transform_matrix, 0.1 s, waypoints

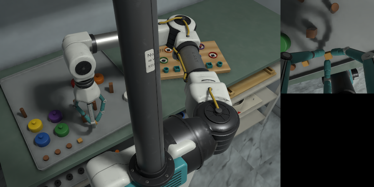R 422 0 53, 0 0 -100, -71 -70 0, 16, tips 0 -13 200, 13 8 199, -14 8 199. Base. Camera -164 134 836, 59 -33 -74, -49 -87 0
matrix: 0.704 -0.710 -0.003 0.422 -0.710 -0.704 -0.002 0.000 -0.001 0.003 -1.000 0.053; gripper: 0.016; thumb: 0.000 -0.013 0.200; index: 0.013 0.008 0.199; middle: -0.014 0.008 0.199
base: 0.000 0.000 0.000

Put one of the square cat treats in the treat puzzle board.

matrix: 0.707 -0.707 -0.002 0.433 -0.707 -0.707 -0.004 -0.072 0.002 0.004 -1.000 0.080; gripper: 0.002; thumb: 0.000 -0.010 0.199; index: 0.010 0.006 0.199; middle: -0.011 0.007 0.198
